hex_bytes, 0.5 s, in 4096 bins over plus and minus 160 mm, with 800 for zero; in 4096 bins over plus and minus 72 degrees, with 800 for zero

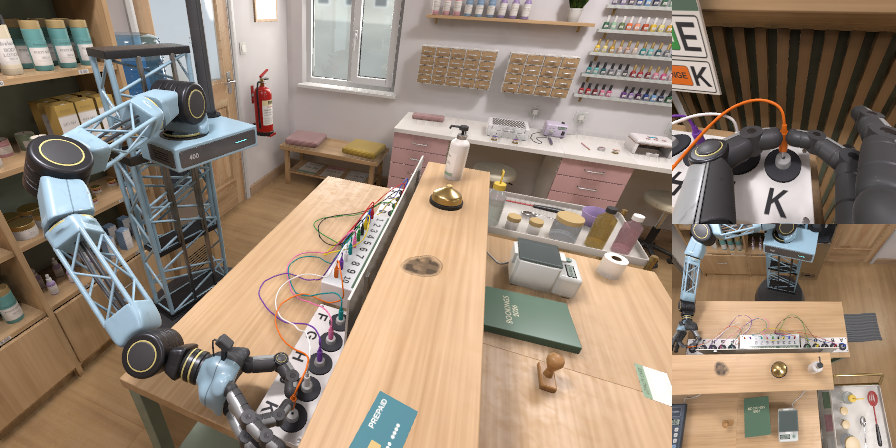R -51 609 381, 96 14 -23, -24 1 -97, 3, tips 0 -14 158, 30 96 176, 0 12 160, -30 95 176. Camera 682, 2 52 85, 100 -4 0

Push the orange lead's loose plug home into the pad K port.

7AB807836800800800FFF800800800800800800800800800800800800
